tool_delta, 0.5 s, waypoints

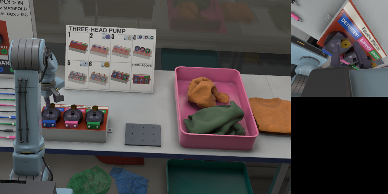R -334 1047 1284, 0 100 0, 57 0 82, 32. Camera 1177, 3 61 79, 100 -5 0

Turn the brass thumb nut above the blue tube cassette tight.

R487508500500500383500
